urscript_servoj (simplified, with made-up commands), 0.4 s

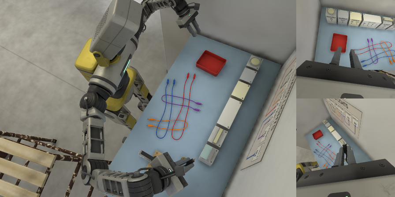R joints 103 60 -57 72 -69 95 -29, 508 -329 509, 44 58 -69, 80 -61 0, 11. L joints -23 58 54 139 -97 92 7, 334 360 284, 59 -19 -79, -31 -95 0, 27. Torso joints 471. Base. Camera 525 -426 1274, -27 32 -91, 92 37 -14
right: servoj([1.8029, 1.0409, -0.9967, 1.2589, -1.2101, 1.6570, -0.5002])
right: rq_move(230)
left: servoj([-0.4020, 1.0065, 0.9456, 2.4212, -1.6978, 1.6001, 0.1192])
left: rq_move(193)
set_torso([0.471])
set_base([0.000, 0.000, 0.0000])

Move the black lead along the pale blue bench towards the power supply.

right: servoj([1.9238, 0.9342, -0.9861, 1.3867, -1.3370, 1.5286, -0.1142])
right: rq_move(255)
left: servoj([-0.4017, 1.0072, 0.9448, 2.4205, -1.6979, 1.5995, 0.1192])
set_base([0.000, 0.000, 0.0001])
